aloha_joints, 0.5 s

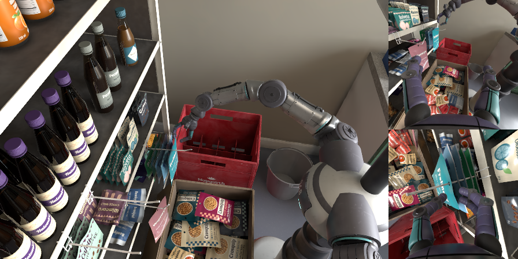R joints 115 25 26 56 -3 -38 -9, 526 -198 961, 49 40 -78, 87 -22 44, 17, tips 0 -14 96, 8 14 97, -8 13 97. L joints 135 61 6 85 27 -78 -31, 337 256 1005, 18 -97 -18, -98 -20 9, 83, tips 0 50 96, 8 -49 97, -8 -49 97. Torso joints 308. Camera 340 453 1790, 13 -64 -76, -98 -19 0
[2.363, 1.062, 0.104, 1.475, 0.472, -1.353, -0.534, 1.00, 0.000, 0.050, 0.096, 0.008, -0.049, 0.097, -0.008, -0.049, 0.097, 2.011, 0.429, 0.451, 0.982, -0.048, -0.655, -0.159, 0.20, 0.000, -0.014, 0.096, 0.008, 0.014, 0.097, -0.008, 0.013, 0.097, 0.308]

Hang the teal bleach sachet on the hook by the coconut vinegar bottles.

[2.364, 1.062, 0.103, 1.475, 0.472, -1.353, -0.534, 1.00, 0.000, 0.050, 0.096, 0.008, -0.049, 0.097, -0.008, -0.049, 0.097, 1.813, 0.371, 0.511, 0.742, -0.017, -0.707, -0.216, 0.20, 0.000, -0.015, 0.096, 0.008, 0.014, 0.097, -0.008, 0.013, 0.097, 0.308]
